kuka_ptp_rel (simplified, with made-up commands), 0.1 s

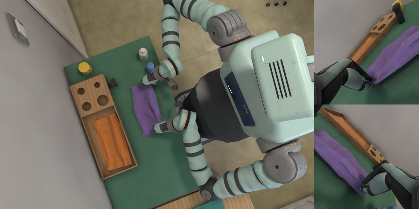R joints 19 59 -48 141 43 -106 112, 344 -221 46, 3 -1 -100, 99 -15 3, 0, tips 13 32 105, 15 43 105, 6 36 58. L joints 50 20 -71 116 54 -128 131, 371 -16 47, 4 0 -100, -100 3 -4, 0, tips 7 -32 105, 14 -42 105, 6 -38 53. Torso joints 280. Base. Camera 386 -3 1165, -4 -10 -99, -93 36 0

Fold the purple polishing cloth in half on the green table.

R: SET_middle({middle_x 0.0, middle_y 0.1, middle_z -2.7})
